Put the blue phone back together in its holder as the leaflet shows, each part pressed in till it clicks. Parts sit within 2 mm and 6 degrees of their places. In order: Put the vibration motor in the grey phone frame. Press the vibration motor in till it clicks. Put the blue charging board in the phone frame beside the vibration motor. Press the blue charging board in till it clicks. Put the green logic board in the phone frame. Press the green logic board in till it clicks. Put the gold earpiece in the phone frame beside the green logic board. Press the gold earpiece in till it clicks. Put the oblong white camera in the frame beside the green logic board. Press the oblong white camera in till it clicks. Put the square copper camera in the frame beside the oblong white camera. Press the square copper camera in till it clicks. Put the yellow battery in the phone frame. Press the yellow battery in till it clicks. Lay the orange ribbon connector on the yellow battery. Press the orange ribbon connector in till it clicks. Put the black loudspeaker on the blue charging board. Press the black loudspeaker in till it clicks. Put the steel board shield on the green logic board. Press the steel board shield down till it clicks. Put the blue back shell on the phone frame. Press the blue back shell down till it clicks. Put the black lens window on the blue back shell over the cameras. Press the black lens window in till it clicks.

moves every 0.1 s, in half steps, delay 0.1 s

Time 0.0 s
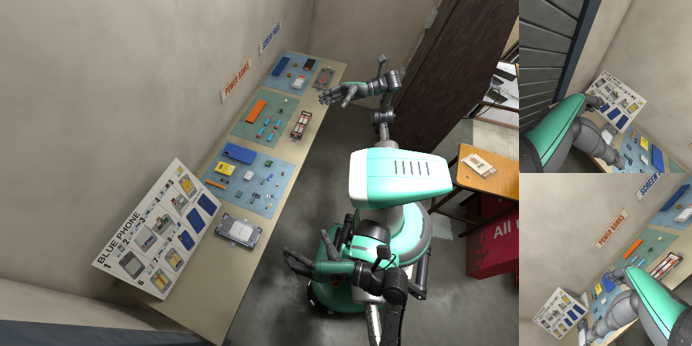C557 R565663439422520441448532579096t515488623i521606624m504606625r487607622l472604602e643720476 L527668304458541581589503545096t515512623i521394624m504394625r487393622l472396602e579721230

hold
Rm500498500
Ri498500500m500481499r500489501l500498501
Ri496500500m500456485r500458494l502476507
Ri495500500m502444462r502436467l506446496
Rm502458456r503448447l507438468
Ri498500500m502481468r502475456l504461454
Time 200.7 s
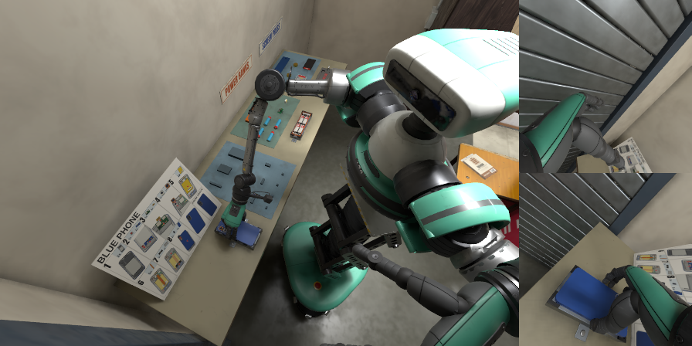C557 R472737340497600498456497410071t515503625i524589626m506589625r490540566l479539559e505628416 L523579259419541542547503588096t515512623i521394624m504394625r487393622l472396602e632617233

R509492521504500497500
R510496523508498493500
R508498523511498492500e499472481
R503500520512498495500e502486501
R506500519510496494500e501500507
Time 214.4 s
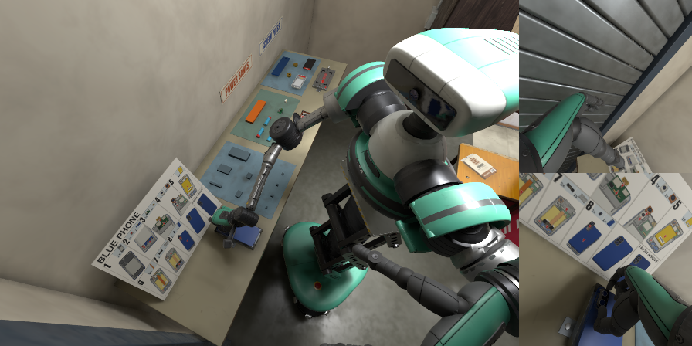C557 R457741342496600501411495544020t517522607i517570608m506545564r490542558l479541552e519671404 L523579259419541542547503588096t515512623i521394624m504394625r487393622l472396602e632617233

hold
hold
R500500500
hold
hold
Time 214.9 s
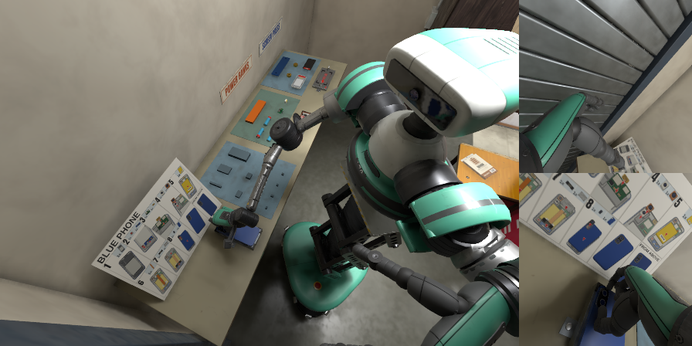C557 R457742342495600501411495545020t517522607i517570608m506545564r490542558l479541552e520672404 L523579259419541542547503588096t515512623i521394624m504394625r487393622l472396602e632617233

Rt499502499i500497499
Rt500499500i500499500
Ri500501500
Rt500498500i500502500
Rt500497500i500505500m500500501r500500501l500500501
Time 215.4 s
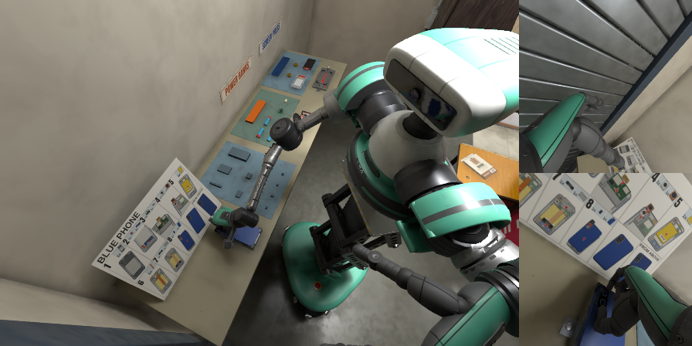C557 R457742342495600501411495545021t517522607i517570608m506545564r490542558l479541552e520672404 L523579259419541542547503588096t515512623i521394624m504394625r487393622l472396602e632617233

Rt499492503i499509502m500499505r500500503l500498503
Rt498489509i498512509m500500506r500499504
Rt498492507m500500506l500499502
Rt496491507i499505505m500500505r500500502l500500502
Rt498489505m500499504r500500502
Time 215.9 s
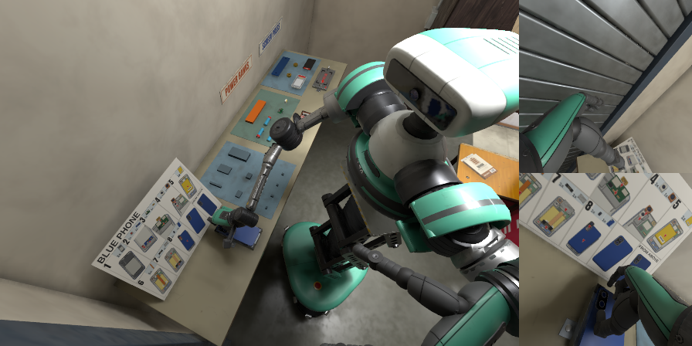C557 R457741342495600501411495545032t515517612i515583616m506544570r490541561l478540555e519672404 L523579259419541542547503588096t515512623i521394624m504394625r487393622l472396602e632617233

Rt498488504r500500502
Rt499486503r500500502l500500502
R506510501t499485502r500500502
R506504501t499485502r500500502
R506494501t499486501l501500501
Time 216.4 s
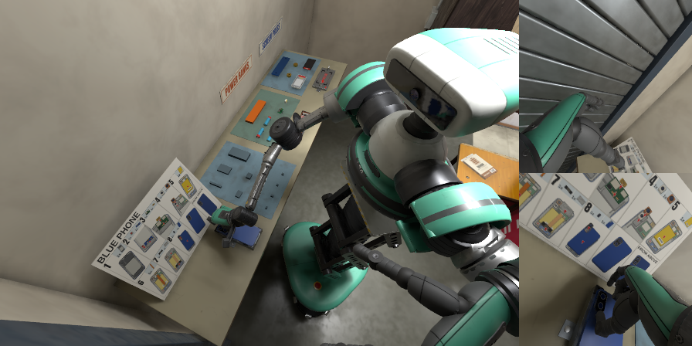C557 R456740342495600501411496545034t514514615i515584616m506543574r490541564l478540558e519671404 L523579259419541542547503588096t515512623i521394624m504394625r487393622l472396602e632617233

R504486500t500489500r500499501
R505484498500500500500t501497499r500499501l501500501
R513486493499500497500t501506500
R519494490498498495500t501508500
R519498490497496489500
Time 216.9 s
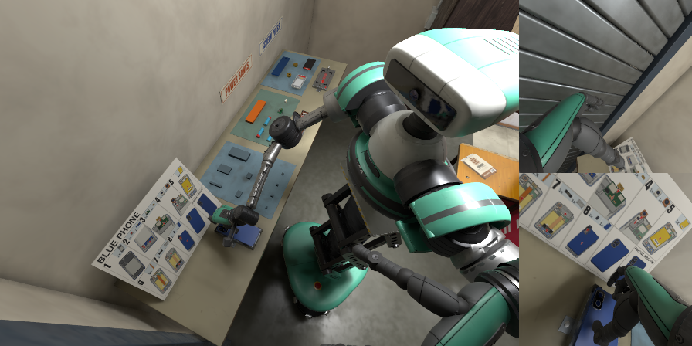C557 R458737341497600501411497545046t514503615i515584616m506543574r490540566l479540559e519671406 L523579259419541542547503588096t515512623i521394624m504394625r487393622l472396602e632617233

R518500491494496486500l500499500
R516498490494496486500e496496507
R515500492494496490500e495496504
R514502491
R513504493
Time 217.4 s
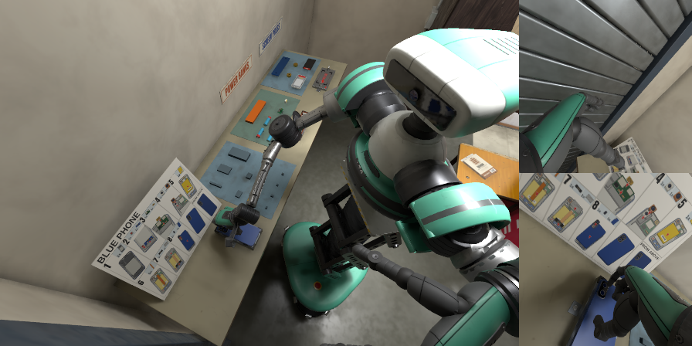C557 R464737339507600496409508541040t515509616i515584616m506543574r490540566l479539559e519671407 L523579259419541542547503588096t515512623i521394624m504394625r487393622l472396602e632617233

R506502497501500498500
hold
hold
R500500500
hold
hold
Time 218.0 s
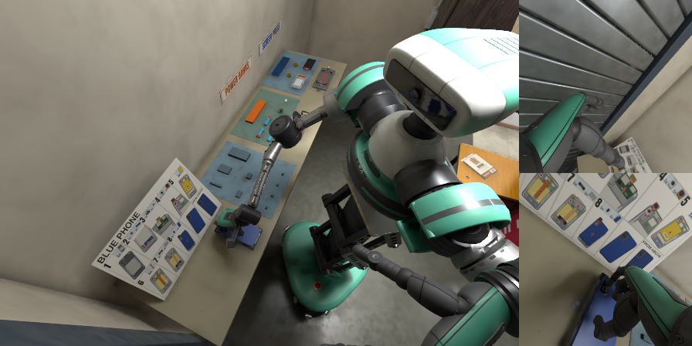C557 R465737338508600496409509541040t515509616i515584616m506543574r490540566l479539559e519671406 L523579259419541542547503588096t515512623i521394624m504394625r487393622l472396602e632617233

R502504501499498502500
R502508501
R502514501
R500518500
R504524502
R506532501
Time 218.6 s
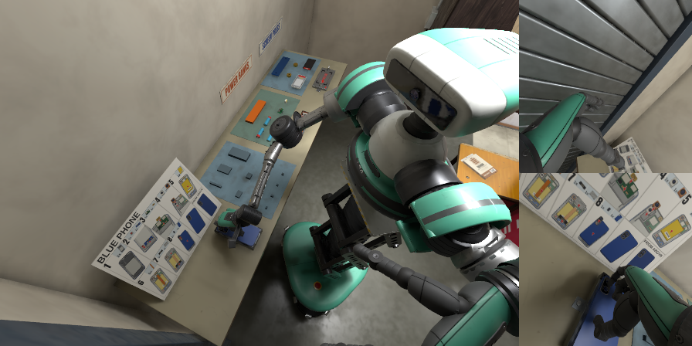C557 R465739338506600496409508541039t515509616i515583615m506543574r490540566l479539559e519672406 L523579259419541542547503588096t515512623i521394624m504394625r487393622l472396602e632617233

R506538501i501502503
R508542502i501503504
R508542502
Ri501504506
Ri501505506
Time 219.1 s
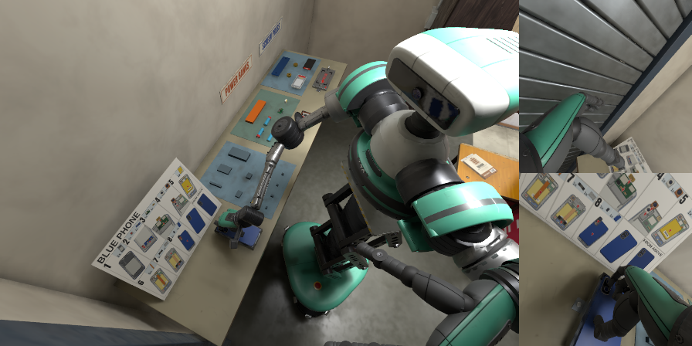C557 R465740338502600496409504541039t515509616i515582613m506543574r490540566l479539559e520672406 L524579260419540542547503588096t515512623i521394624m504394625r487393622l472396602e632617233

Ri501506507
hold
Ri501507507
R508540502t500499502i502510509
R508530502t500496507i503511512
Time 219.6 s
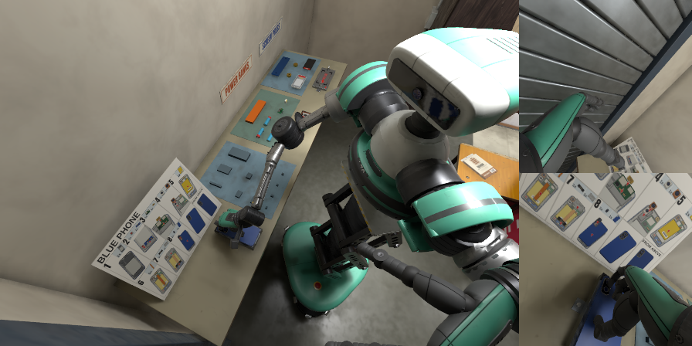C557 R465740338501600496409503541039t515509616i514582615m506543574r490540566l479539559e520673406 L524579260419540542547503588096t515512623i521394624m504394625r487393622l472396602e632617233

R507518504t502497507i504508511
R504506505t501498505i505506508
R502492505499498488500t500499502i504505503
R505470507496498500500i503504501e493490530
R511448510491496513500i500503499
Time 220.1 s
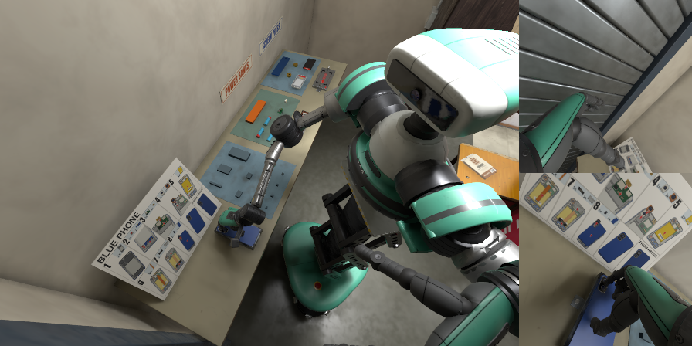C557 R466736338504600496409505540046t515505623i519588627m506543574r490540566l479539559e520672408 L523579259419541542547503588096t515512623i521394624m504394625r487393622l472396602e632617233

R523440517490492524500i497501497
R532442521489490530500i496500497
R537450524490488531500
R541458529491486529500
R551468536498480526500e516484572
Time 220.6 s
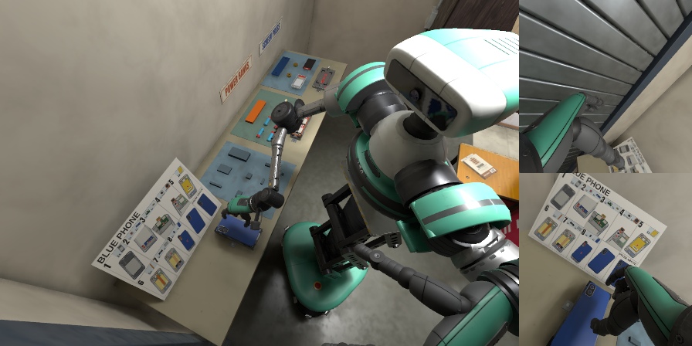C557 R472721343480597487407485533047t515504623i515589624m506543574r490540566l479539559e521670423 L523579259419540542547503588096t515512623i521394624m504394625r487393622l472396602e632617233

R560476545505474521500
R560492545510474515500
R556508539512478511500
R541516526509486509500
R524518515505492507500
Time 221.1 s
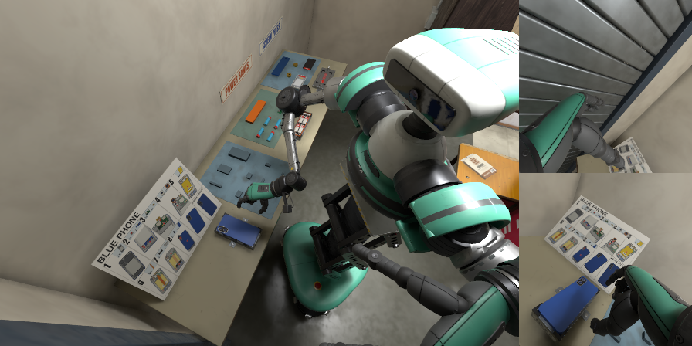C557 R486718353468594487406469512047t515504623i515589624m506543574r490540566l479539559e526667440 L523579259419541542547503588096t515512623i521394624m504394625r487393622l472396602e632617233

R508512506
hold
hold
hold
hold
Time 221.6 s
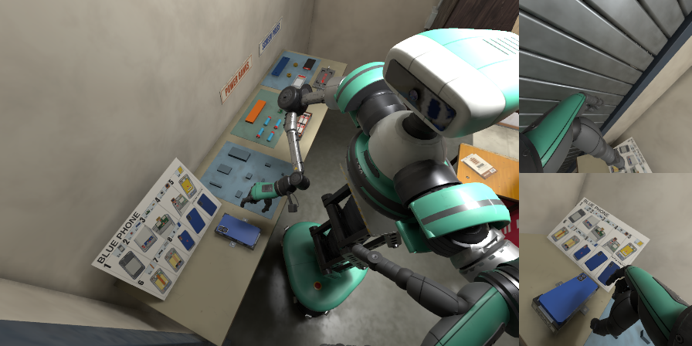C557 R488720354466593487406467509047t515504623i515589624m506543574r490540566l479539559e528667442 L523579259419541542547503588096t515512623i521394624m504394625r487393622l472396602e632617233

hold
R500500500
hold
hold
hold
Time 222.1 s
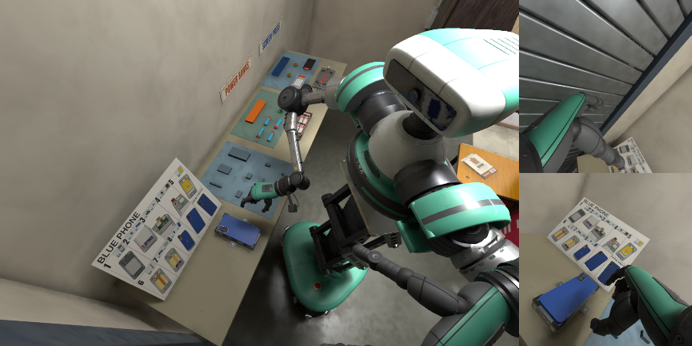C557 R488720354466593487406467509047t515504623i515589624m506543574r490540566l479539559e528667442 L523579259419541542547503588096t515512623i521394624m504394625r487393622l472396602e632617233

done
